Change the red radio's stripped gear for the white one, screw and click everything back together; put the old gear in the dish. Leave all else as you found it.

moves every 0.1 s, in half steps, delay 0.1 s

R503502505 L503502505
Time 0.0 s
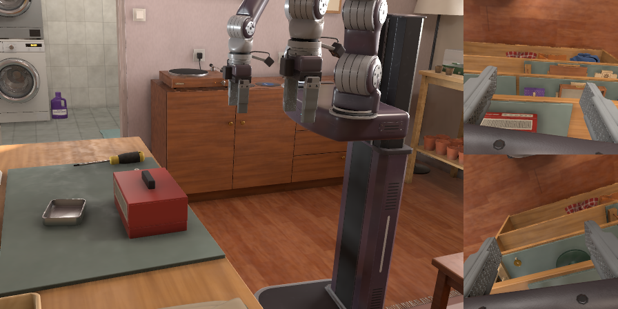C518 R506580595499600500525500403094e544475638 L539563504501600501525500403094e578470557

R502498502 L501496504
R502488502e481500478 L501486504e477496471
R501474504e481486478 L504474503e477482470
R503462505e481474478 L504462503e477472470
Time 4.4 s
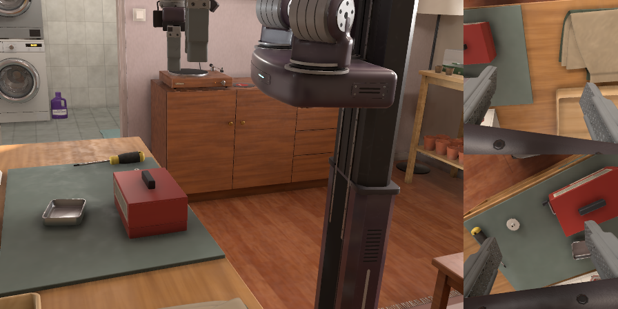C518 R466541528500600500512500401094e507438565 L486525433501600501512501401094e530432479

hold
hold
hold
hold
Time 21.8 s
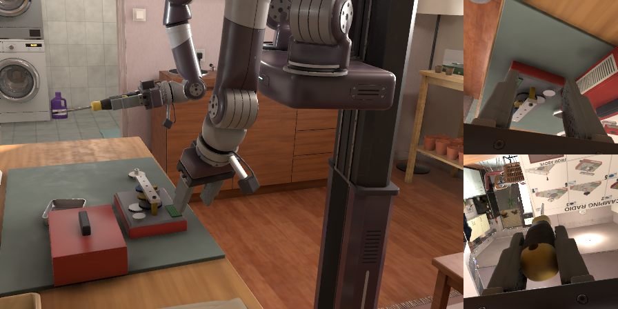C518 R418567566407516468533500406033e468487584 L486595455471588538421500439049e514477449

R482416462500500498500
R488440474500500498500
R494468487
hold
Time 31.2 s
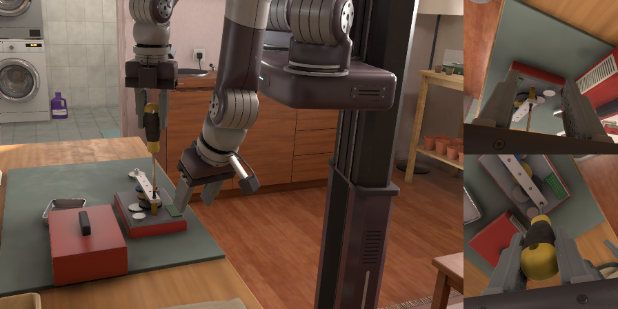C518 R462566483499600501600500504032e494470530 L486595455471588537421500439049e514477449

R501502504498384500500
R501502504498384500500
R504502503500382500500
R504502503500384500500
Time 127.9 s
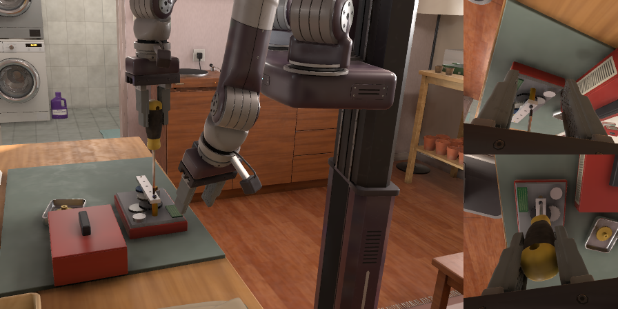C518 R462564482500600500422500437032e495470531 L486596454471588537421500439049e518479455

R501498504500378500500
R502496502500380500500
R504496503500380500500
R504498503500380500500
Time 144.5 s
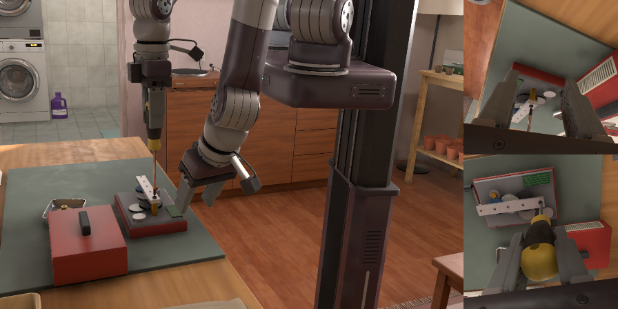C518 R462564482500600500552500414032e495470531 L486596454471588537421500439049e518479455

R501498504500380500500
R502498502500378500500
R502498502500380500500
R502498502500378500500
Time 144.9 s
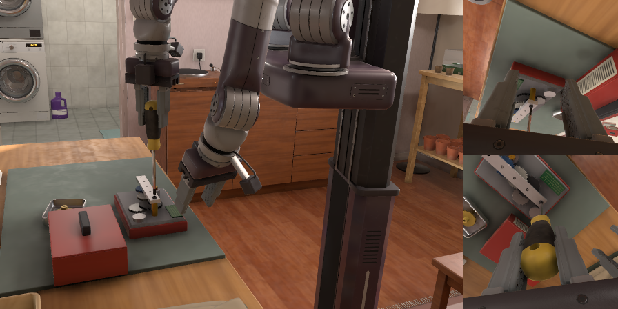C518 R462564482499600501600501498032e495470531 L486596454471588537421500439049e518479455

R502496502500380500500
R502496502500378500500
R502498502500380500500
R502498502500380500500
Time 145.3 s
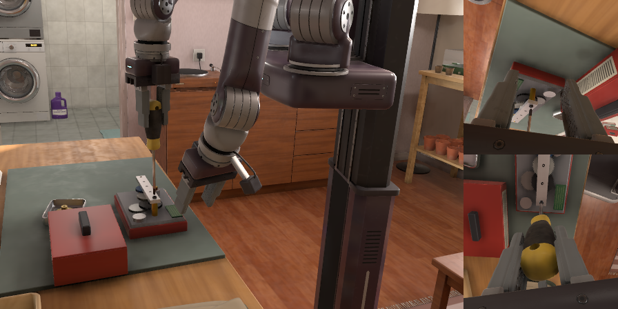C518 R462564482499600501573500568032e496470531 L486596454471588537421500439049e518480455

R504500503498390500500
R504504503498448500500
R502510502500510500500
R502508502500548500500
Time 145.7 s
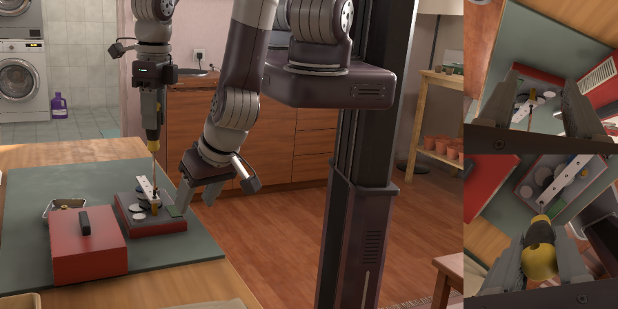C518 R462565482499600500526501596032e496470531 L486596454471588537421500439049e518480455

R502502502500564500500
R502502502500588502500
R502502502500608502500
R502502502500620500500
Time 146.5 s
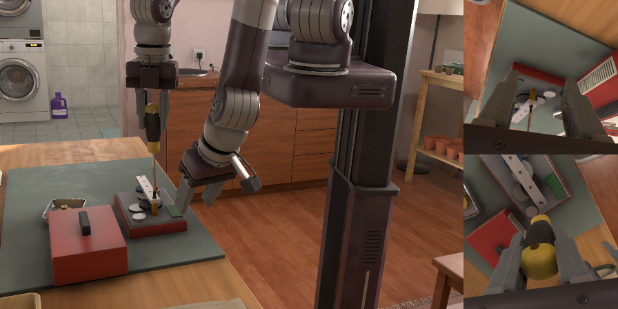C518 R462566482499600501599501487032e495471530 L486596454471588537421500439049e518480455

R503502505498622502500
R502502502498620500500
R502502502500622500500
R502502500500624500500
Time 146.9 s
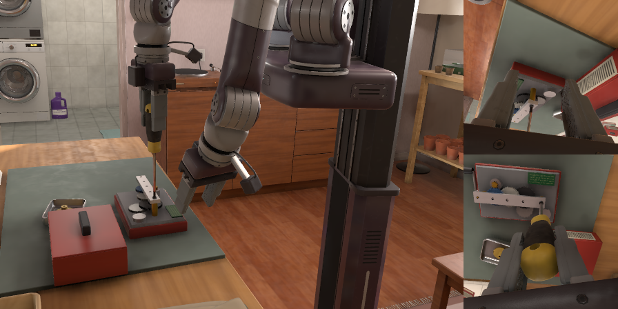C518 R462566482500600501552501414032e495471531 L486596454471588537421500439049e518480455

R502502502500622502500
R504502503498622502500
R502502502498624502500
R502502502498624502500
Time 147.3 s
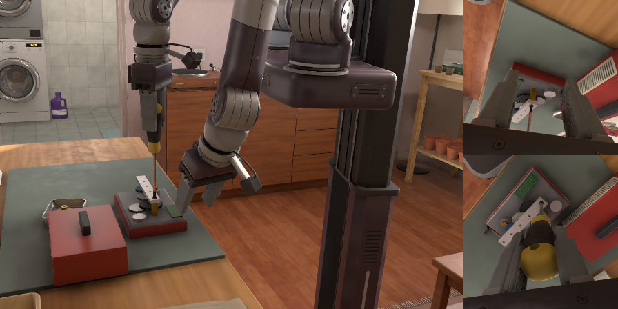C518 R462566482500600501466501406032e495471531 L486596454471588537421500439049e518480455

R502502502498622500500
R502502502500622502500
R502502500500622502500
R502502502500624502500
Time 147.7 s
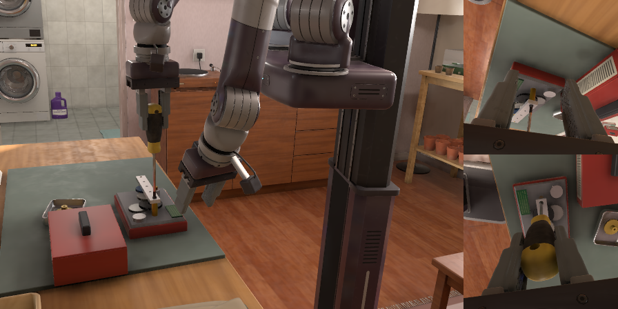C518 R462566482500600500405500468032e495471531 L486596454471588537421500439049e518480455

R502502502498616502500
R500502502498574502500
R500502502500528500500
hold
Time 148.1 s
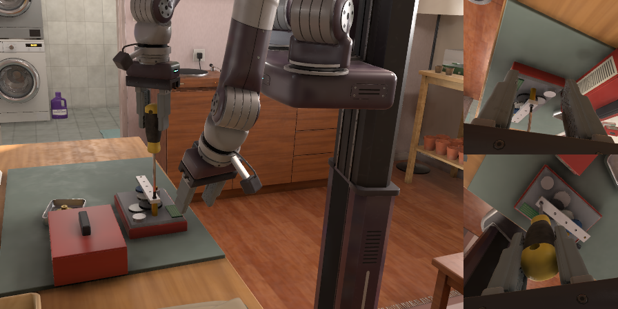C518 R462566482500600499405500532032e495471531 L486596454471588537421500439049e518480455

hold
R502494502
R502488502498492502500
R502486502498450500500
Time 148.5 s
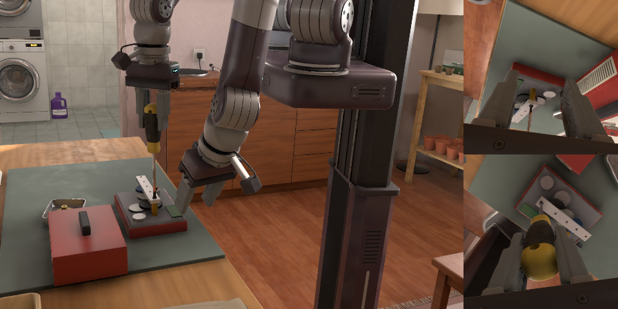C518 R462565482500600499405500531032e495470531 L486596454471588537421500439049e518480455

R504492503500406500500
R504496503500386500500
R502498502500382500500
R502498502500380498500
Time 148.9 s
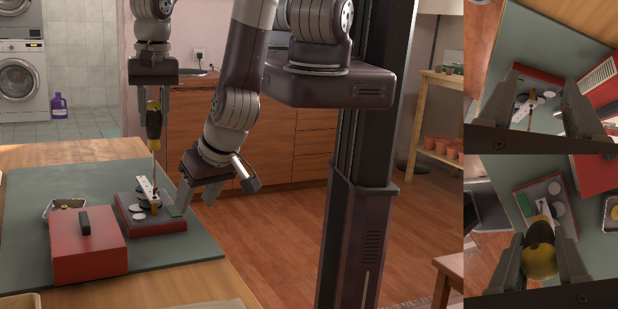C518 R462564482500600499406500467032e495470531 L486596454471588537421500439049e518479455

R502498502500378498500
R502498502498380500500
R502498502498380500500
R503498505500378500500
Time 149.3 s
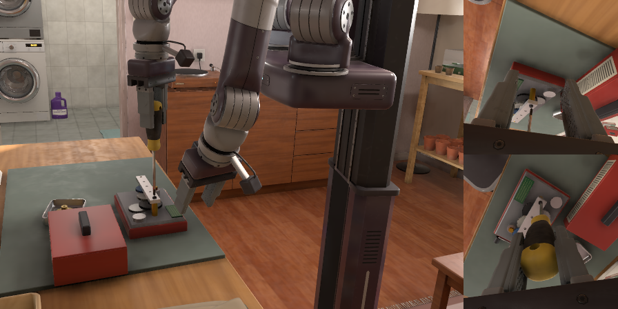C518 R462564482500600500466500406032e495470531 L486596454471588537421500439049e518479455

R503498505500380500500
R502498502500378498500
R502498502500380498500
R502498502500380500500
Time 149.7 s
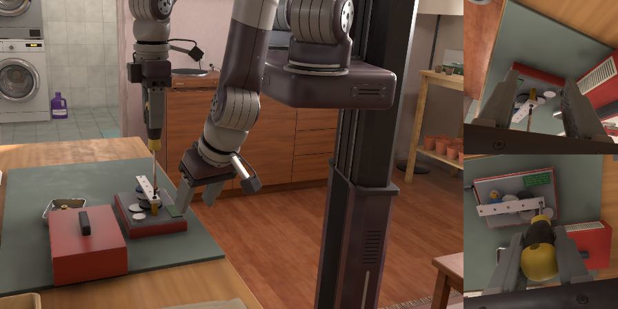C518 R462565482501600501561500421032e495470531 L486596454471588537421500439049e518480455

R502496502500380500500
R502496502500380500500
R502498502498380500500
R502498502498380500500
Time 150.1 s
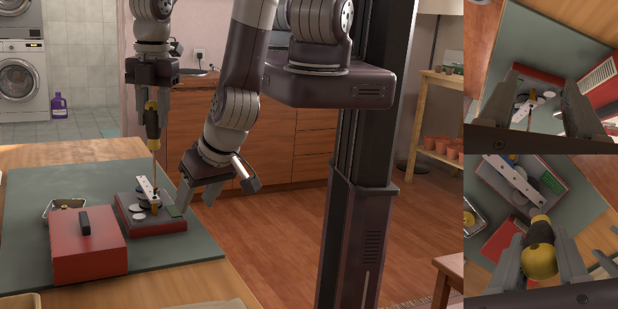C518 R462564482500600501599500486032e495470531 L486596454471588537421500439049e518479455

R501498504500378500500
R502498502500380500500
R502498502500378500500
R502498502500380500500
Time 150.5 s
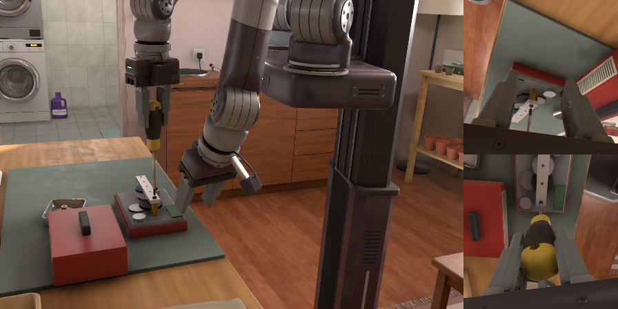C518 R462564482499600501565500576032e495470531 L486596454471588537421500439049e518480455

R504498503498392500500
R504504503498448500500
R502510502500510500500
R502508502500548500500
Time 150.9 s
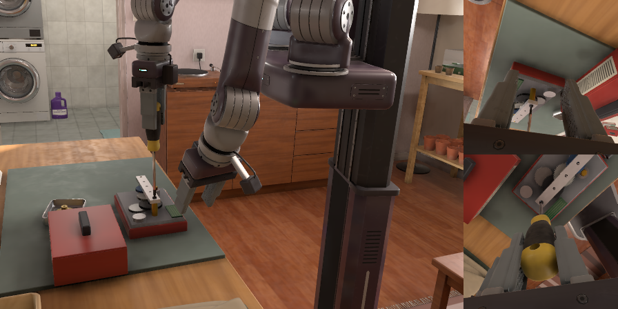C518 R462565482499600500526500597032e496470531 L486596454471588537421500439049e518479455

R502502502500564502500
R502502502500586502500
R502504502500608500500
R502506502500622500500
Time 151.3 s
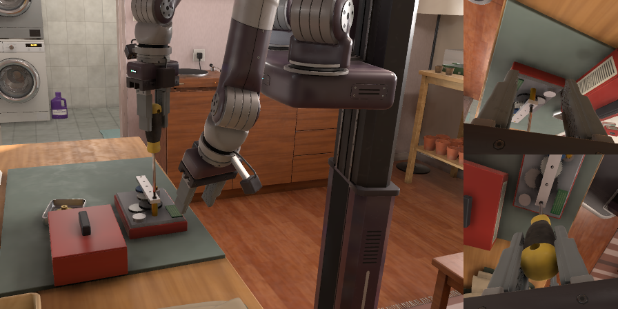C518 R462566482499600500572501570032e495471531 L486596454471588537421500439049e518480455

R501506504500622500500
R501506504500622500500
R502506502500614500500
R504506503500572500500
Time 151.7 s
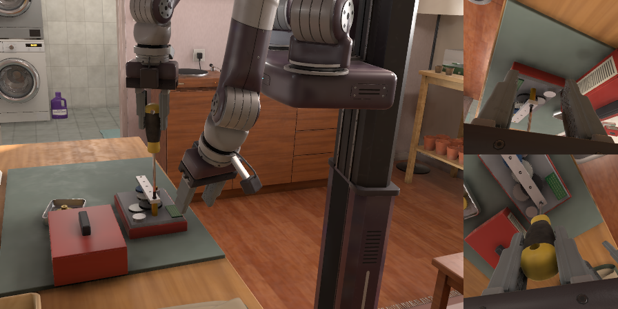C518 R462566482500600501599501488032e495471530 L486596454471588537421500439049e518480455

R504506503500526500500
hold
hold
R501508504498516500500
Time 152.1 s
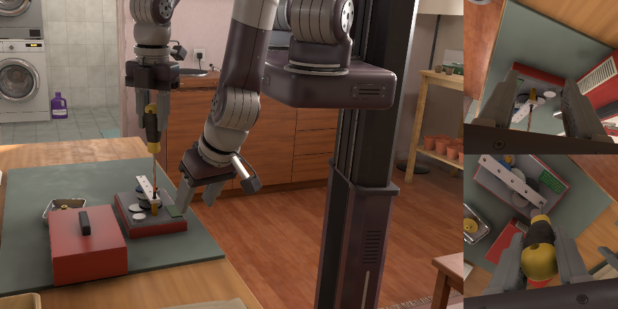C518 R462566482499600501594501467032e495471530 L486596454471588537421500439049e518480455

R501510504498530500500
R502510502498534500500
R504510503500536500500
R504510503500536500500
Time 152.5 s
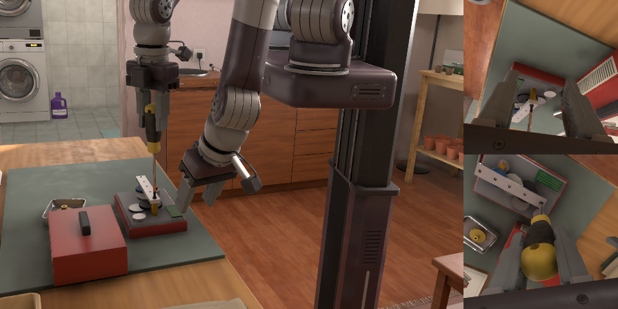C518 R462566482500600501584501446032e495472530 L486596454471588537421500439049e518480455

R502510502498536500500
R501510504498536500500
R502510502498536500500
R502510502500536500500
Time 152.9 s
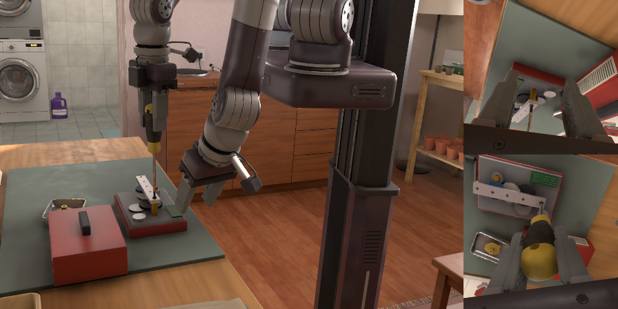C518 R462566482500600501567501426032e495472530 L486596454471588537421500439049e518480455

R502510502500536500500
R504510503498536500500
R503510505498536500500
R502510502498536500500
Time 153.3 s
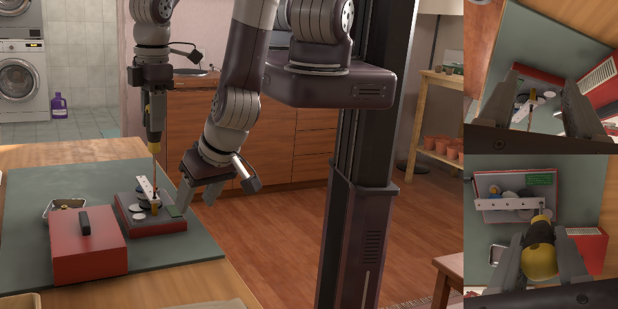C518 R462566482500600501549501413032e495472530 L486596454471588537421500439049e518480455

R502510502498536500500
R502510502498536500500
R502510502498534500500
R502510502498528500500
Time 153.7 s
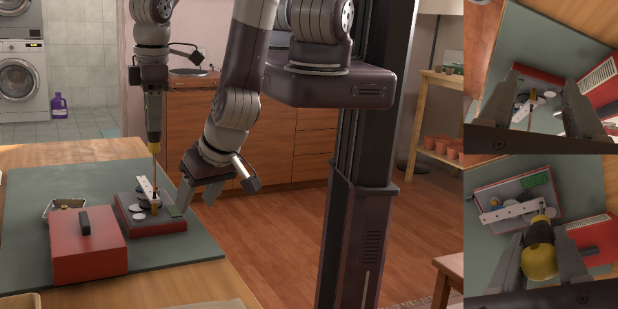C518 R462566482500600501525501403032e495472530 L486596454471588537421500439049e518480455

R502510502498520500500
R502510502498516500500
R502510502498514500500
R504510503498514500500
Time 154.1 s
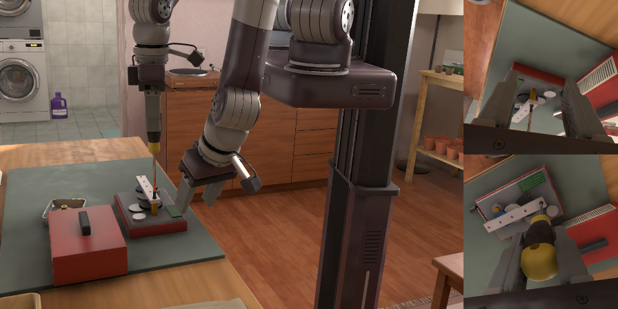C518 R462566482500600501512501401032e495472530 L486596454471588537421500439049e518480455

R504510503498514500500
R502510502498512500500
R502510502498514500500
R502510502500514500500
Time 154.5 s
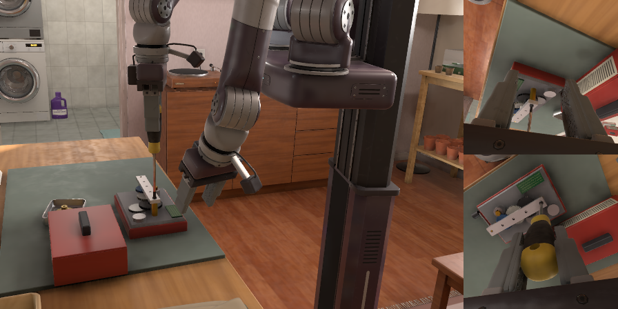C518 R462566482500600501504501400032e495471530 L486596454471588537421500439049e518480455

R502510502500514500500
R502510502498514500500
R502510502498514500500
R504510503498514500500
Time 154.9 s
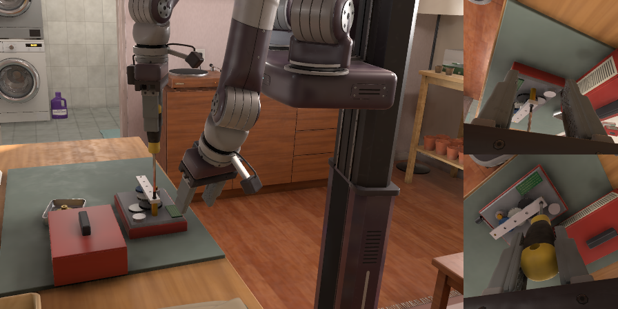C518 R462566482500600501495501400032e495472530 L486596454471588537421500439049e518480455

R504510503498514500500
R502510502498514500500
R500498502500498500500
hold
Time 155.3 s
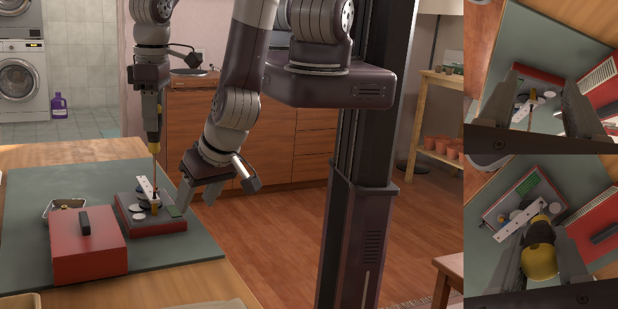C518 R462566482500600501488501401032e495471530 L486596454471588537421500439049e518480455

hold
R502498502
hold
R502496502
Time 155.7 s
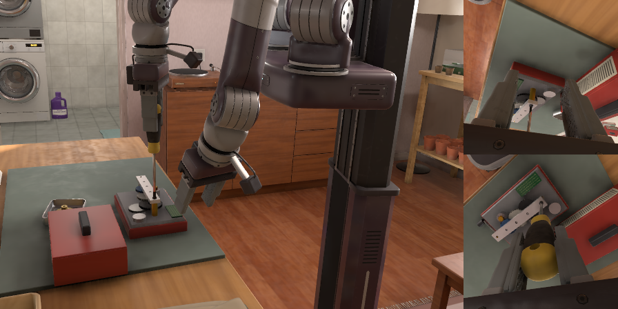C518 R462566482501600501491501400032e495471530 L486596454471588537421500439049e518479455

R502486502
R501474504500496502500
R495470517497478508500
R487470530494456513500
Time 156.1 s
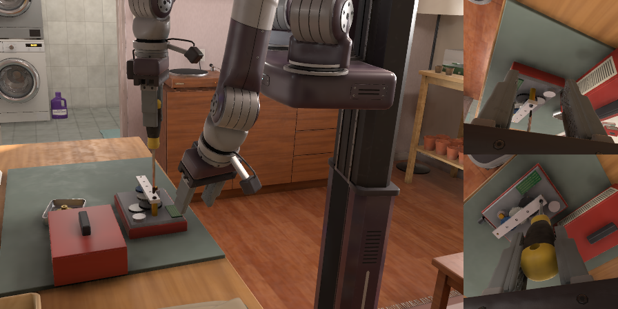C518 R462563482499600500494500400032e495470531 L486596454471588537421500439049e518479455

R478468543493438519500
R475464548492426521500
R475462548492424523500
R478462545492426523500
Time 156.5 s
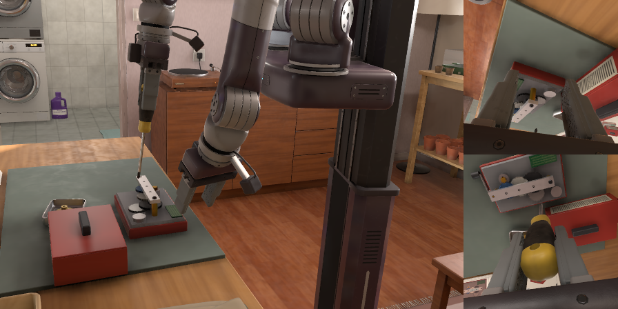C518 R457556490487599490541496409032e498460540 L486596454471588537421500439049e518479455

R483470538495440519500
R489478528496456513500
R493486515499474508500
hold
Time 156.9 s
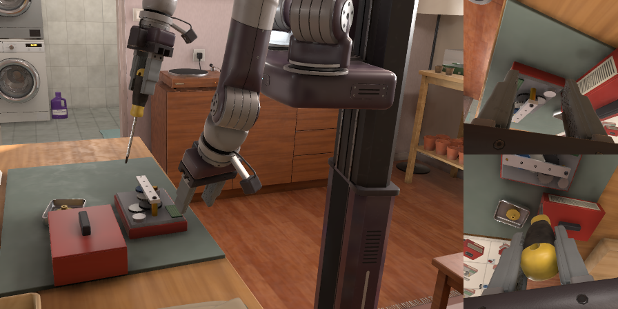C518 R453551497481596479573500432032e500452549 L486596454471588537421500439049e518480455

R502498502
hold
hold
R495500505498502502500
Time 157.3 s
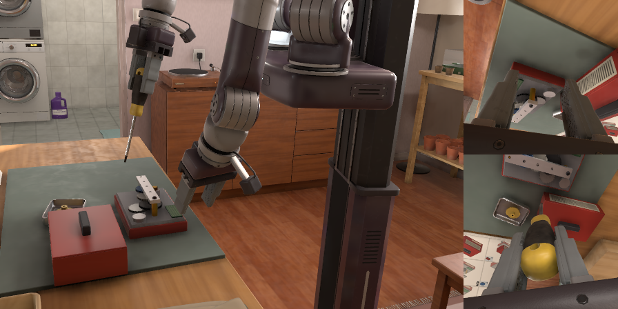C518 R453550497481596480574501433032e500451550 L486596454471588537421500439049e518480455

R480506511495504505500
R460516521490508510500
R440524532487512516500
R423528547484516522500
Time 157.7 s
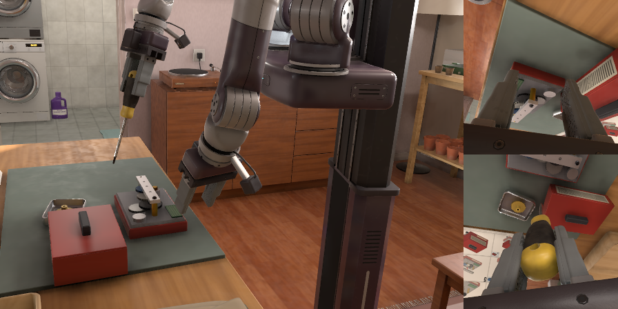C518 R446553500475594476571501430032e498452551 L486596454471588537421500439049e518480455

R408530563481518527500
R401528580478520533500
R402524596475522536500e455526539
R407516614475524540500e453530549
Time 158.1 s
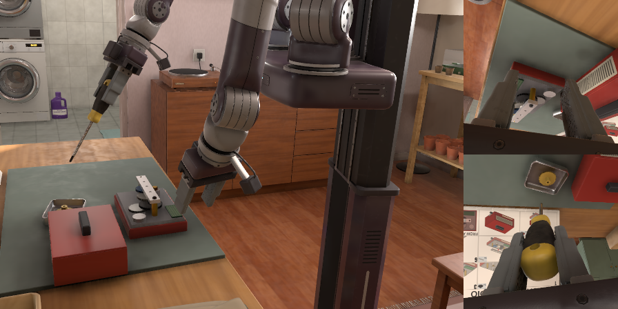C518 R427560512454582467561503421032e491457556 L486596454471588537421500439049e518480455

R421506626476526543500e458532554
R438498631478526543500e464534557
R456488632478526543500e465534559
R475480630480526543500e469532560
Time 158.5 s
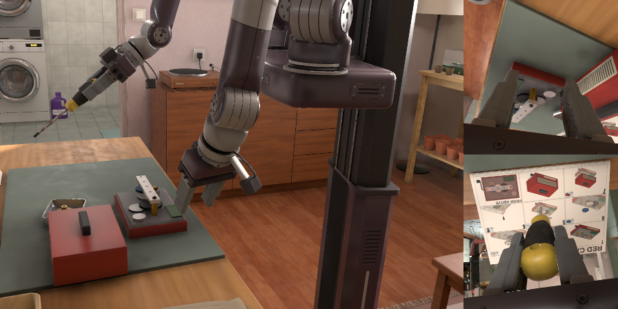C518 R410561538427558465546503411032e481463567 L486596454471588537421500439049e518480455

R493472621482524542500e476530557
R505470611483522538500e482530554
R514470596486520532500e488528547
R517472578489518527500e491522539
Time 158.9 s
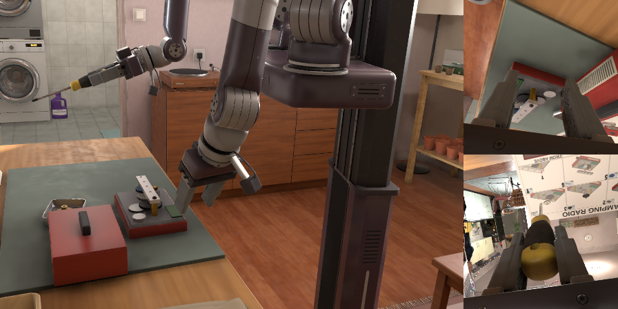C518 R409555564408529473529501404032e476470582 L486596454471588537421500439049e518480455

R516476560492514521500
R512484537495508515500
R507492519
hold
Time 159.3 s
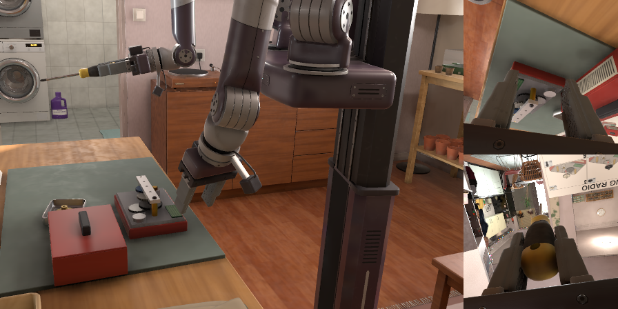C518 R411552573404518478522500403032e475473586 L486596454471588537421500439049e518480455

hold
hold
R507514505500500502500 L486500502496502497500
R513534508499498504500 L463500502491506494497
R518558515497496504500 L438502503485510493500
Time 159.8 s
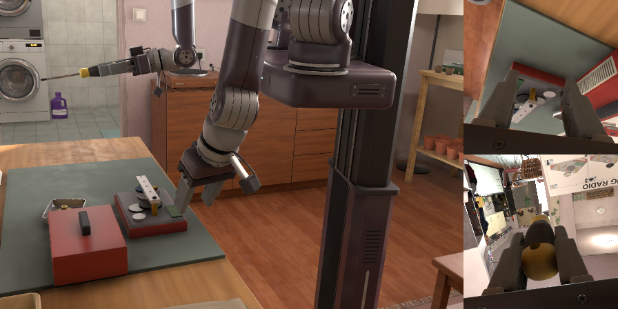C518 R412554574404517478523500403032e473477587 L484596454473590536420500440049e515479456

R523580520497494504500 L420504504481512491500
R528596525499492506500 L406504504478512488500
R532608526499490506500 L398504502474514487500
R536614529497490506500 L394502502474516487500
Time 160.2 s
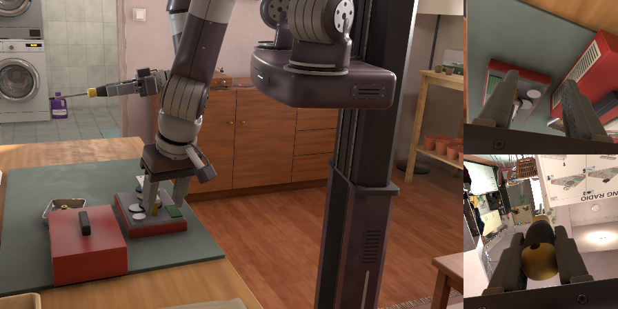C518 R416569577405514474527500404032e470492593 L469597454483595526416500446049e504480459

R538614529497492504500 L392502501474516487494
R536608527499492504500 L400502501476514488500
R533604522499492504500 L411502500477512490500
R524584516500494502500 L433500498481510493500
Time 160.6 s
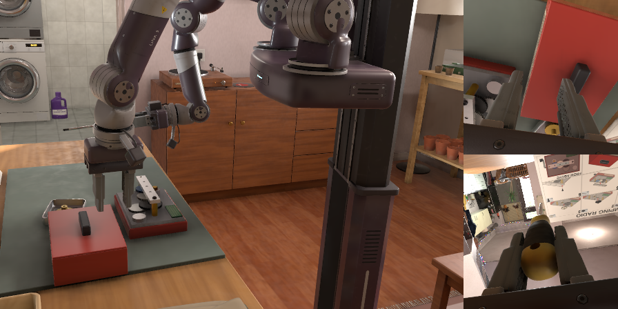C518 R422593583406509467533500406032e471520604 L446599454495599510410500457040e486484466

R518568511500496502500 L452500498487506496500
R511554508 L476498498492504499500
R508550503
R504544503
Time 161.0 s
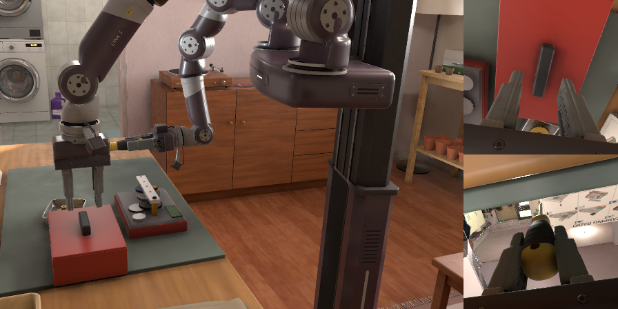C518 R426609586407507463537500407032e476537609 L435599454500600500408500462040e479489470

R504538501
R502520500
hold
hold
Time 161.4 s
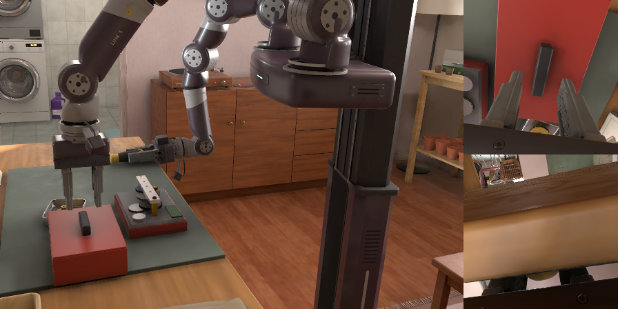C518 R426617586407507464537500407032e479544608 L435599454500600499408500462040e479489470

hold
R502498500
hold
hold
L502498498
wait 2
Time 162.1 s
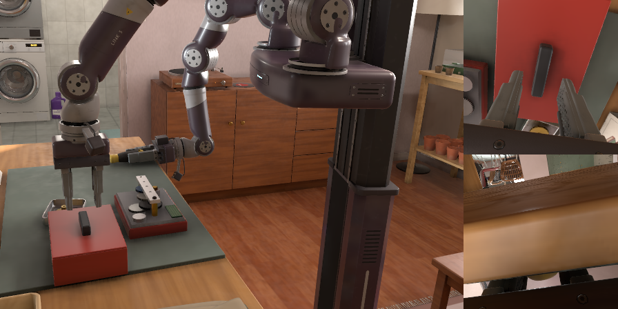C518 R426617586407507464536500407032e479544608 L435599453500600499408500462040e480489470

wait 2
R502502500
R502504500
R502506500
R502506500
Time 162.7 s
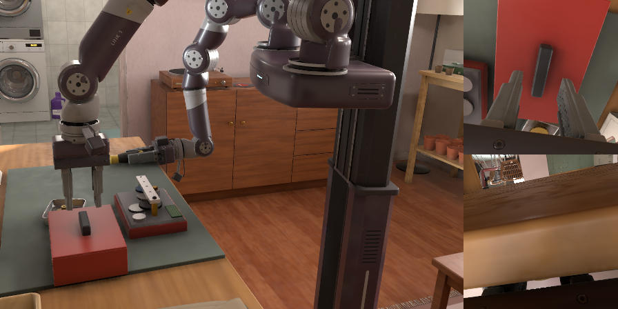C518 R426618586407507464537500407032e479545608 L435599453500600499408500462040e480489470

R502498500
hold
hold
hold
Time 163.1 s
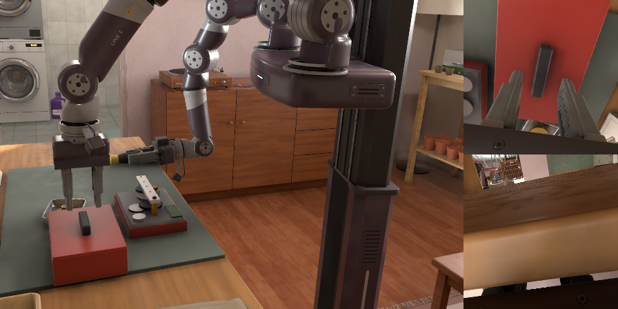C518 R426618586407507464537500407032e479545608 L435599453500600499408500462040e479489470

hold
hold
R500496500
R502496500500500500522
hold
